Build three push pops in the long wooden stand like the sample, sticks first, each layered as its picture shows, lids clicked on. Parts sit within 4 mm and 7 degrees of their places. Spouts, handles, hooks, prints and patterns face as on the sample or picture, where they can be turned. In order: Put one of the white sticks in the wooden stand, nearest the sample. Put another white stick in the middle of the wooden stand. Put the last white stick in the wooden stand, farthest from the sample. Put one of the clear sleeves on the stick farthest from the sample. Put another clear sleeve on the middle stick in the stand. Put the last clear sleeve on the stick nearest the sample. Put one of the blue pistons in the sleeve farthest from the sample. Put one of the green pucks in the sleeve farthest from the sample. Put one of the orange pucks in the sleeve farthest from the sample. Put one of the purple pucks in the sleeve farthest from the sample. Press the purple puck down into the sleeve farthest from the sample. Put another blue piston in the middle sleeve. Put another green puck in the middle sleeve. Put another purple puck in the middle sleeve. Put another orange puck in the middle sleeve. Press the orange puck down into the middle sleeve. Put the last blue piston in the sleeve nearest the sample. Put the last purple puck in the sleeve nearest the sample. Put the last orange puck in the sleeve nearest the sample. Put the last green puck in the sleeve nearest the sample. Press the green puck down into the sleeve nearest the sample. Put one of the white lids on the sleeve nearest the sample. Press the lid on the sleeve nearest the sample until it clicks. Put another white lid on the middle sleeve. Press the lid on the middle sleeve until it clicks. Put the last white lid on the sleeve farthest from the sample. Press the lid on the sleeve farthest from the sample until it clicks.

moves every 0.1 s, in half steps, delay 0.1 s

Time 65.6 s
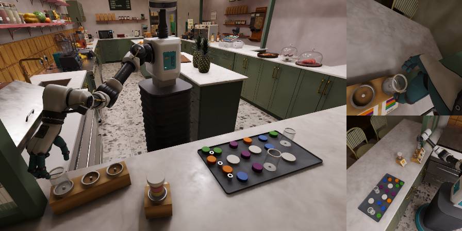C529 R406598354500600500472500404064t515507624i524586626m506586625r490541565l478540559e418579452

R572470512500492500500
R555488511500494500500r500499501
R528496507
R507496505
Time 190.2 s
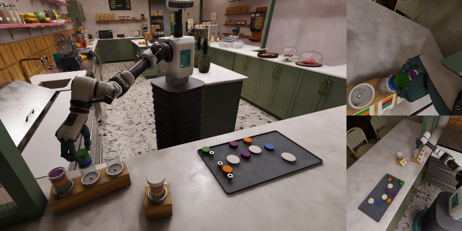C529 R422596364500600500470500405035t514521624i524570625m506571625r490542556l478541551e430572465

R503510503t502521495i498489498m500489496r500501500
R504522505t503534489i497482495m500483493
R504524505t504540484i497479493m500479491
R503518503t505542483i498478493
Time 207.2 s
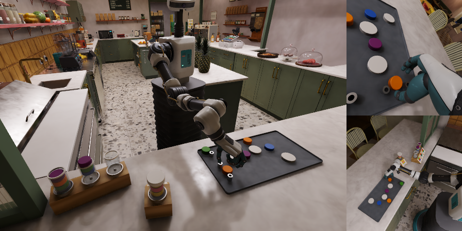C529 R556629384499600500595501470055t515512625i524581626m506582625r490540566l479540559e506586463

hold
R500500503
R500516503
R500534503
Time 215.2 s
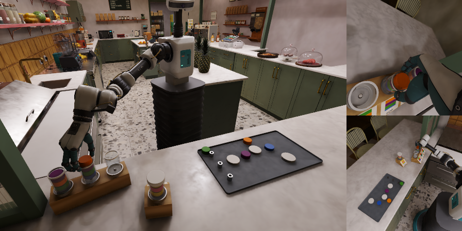C529 R422604364500600500470500405059t515511624i524582625m506587625r490541562l478540555e430575467

R500462500r500500502
R499472493l500499501
R495484483r500500501
R493492474r500500501l500499501
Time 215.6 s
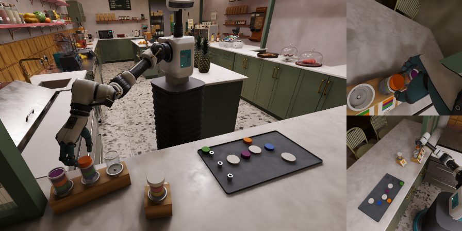C529 R422598363500600500470500405055t515512624i524582625m506582625r490540565l478540558e432573464

R492498473
R494502478l501500501
R498510489
R500518497
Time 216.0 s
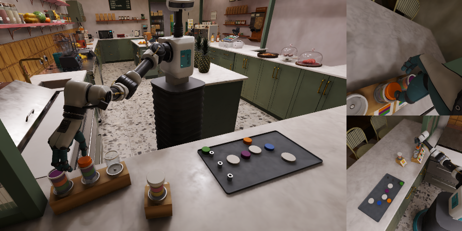C529 R420598357500600500470500405055t515512624i524582625m506582625r490540566l478539559e443570457

R500522503
R500526506
R502528506
R501526504t500501500
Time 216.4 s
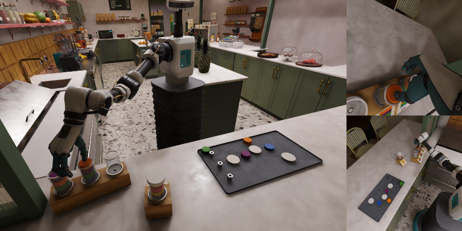C529 R420603356500600500470500405055t515512624i524582625m506582625r490540566l479539559e445571456

R501516504
hold
hold
hold
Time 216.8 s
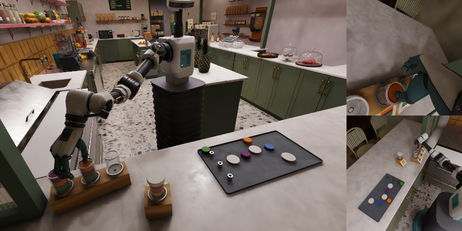C529 R420605356500600500470500405054t515512624i524582625m506582625r490540566l479539559e445571456

R504492502
R508472503t500501501
R526458512497496500500
R549456526497490500500t500499500
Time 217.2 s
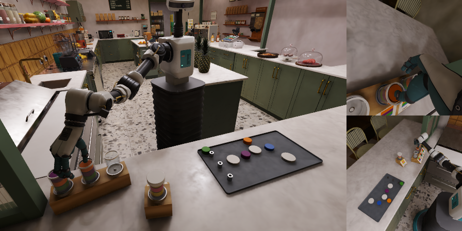C529 R420603356500600501470501405054t515513624i524582625m506582625r490540566l479539559e445571456

R577468539498486501500t500499500
R595482547500482500500
R602502549502480499500
R599512546502480499500
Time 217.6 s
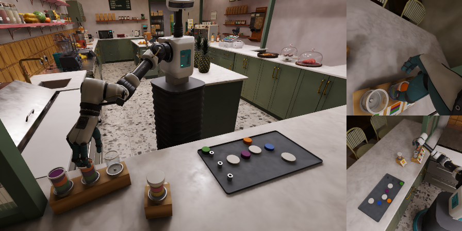C529 R435597362499600500480500402055t515512625i524582625m506582625r490540566l479539559e437577463

R598520545500482497500
R601526545500482497500
R596532543500482500500
R596536543500482500500
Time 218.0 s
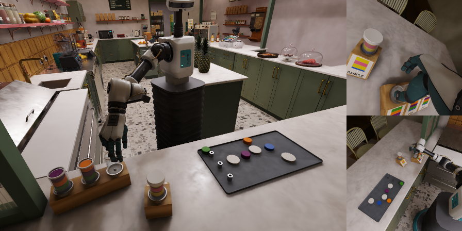C529 R456602372500600500493500400055t515512625i524582625m506582625r490540566l479539559e434583468

R594540543502484499500
R592542541502484499500
R589546541500486500500
R584544538500488500500
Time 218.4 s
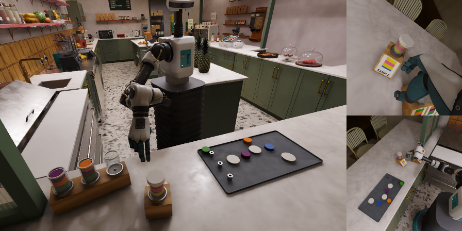C529 R474610379500600500504500400055t515512625i524582625m506582625r490540566l479539559e443595472

R569534530500490500500
R548522522500494500500
R525510513
R508502506
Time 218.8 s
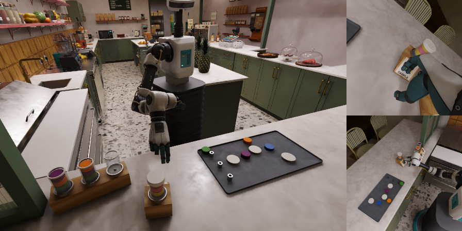C529 R491619386500600500513500401055t515512625i524582625m506582625r490540566l479539559e456605476

hold
hold
hold
B500500506
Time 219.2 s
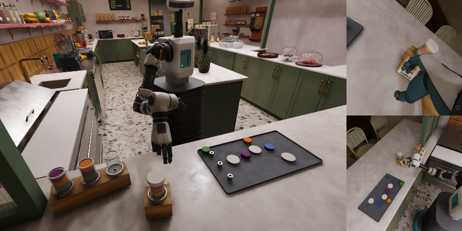C529 R492620387500600500513500401055t515512625i524582625m506582625r490540566l479539559e457606477

B500500516
B500500528
R501496502 B500500538
B500500549
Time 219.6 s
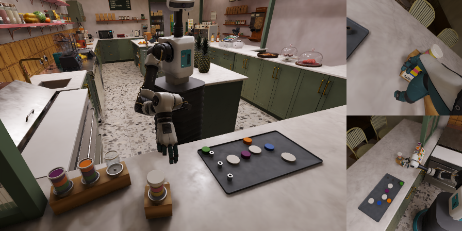C529 R499620386500600500517500402055t515512625i524582625m506582625r490540566l479539559e460606474

B500500557
B500500564
B500500570
B500500575
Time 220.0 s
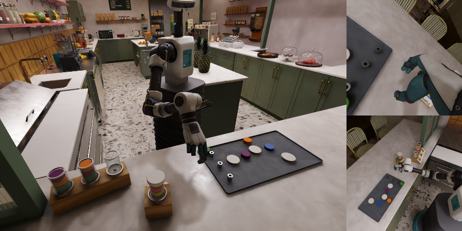C529 R524620386500600500531500405055t515512625i524582625m506582625r490540566l479539559e474606467

B500500578
B500500578
B500500578
B500500574
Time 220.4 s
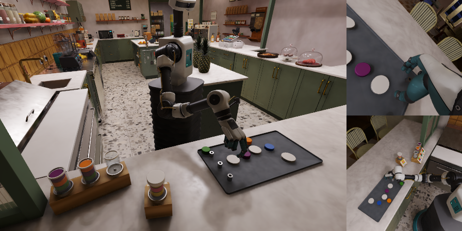C529 R567620395500600500554500416055t515512625i524582625m506582625r490540566l479539559e496606461

B500500570
B500500564
B500500556
B500500548
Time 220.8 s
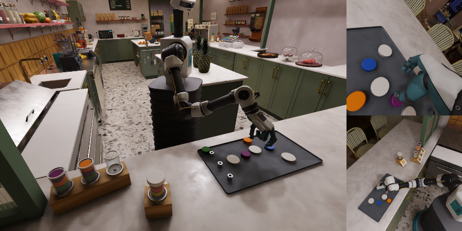C529 R600620410500600500571500430055t515512625i524582625m506582625r490540566l479539559e517606460

B500500537
B500500526
B500500515
hold
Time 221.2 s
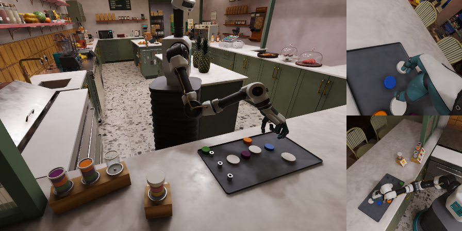C529 R617620422500600500579500438055t515512625i524582625m506582625r490540566l479539559e528606461

hold
hold
hold
hold
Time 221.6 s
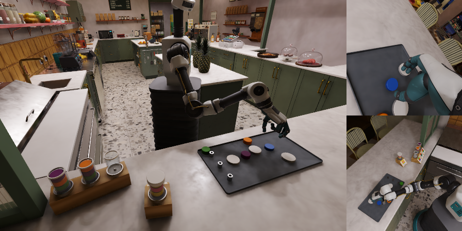C529 R618620423500600500579500439055t515512625i524582625m506582625r490540566l479539559e529606461

R499516498
R498536494
R495544494
R496540495500498500500
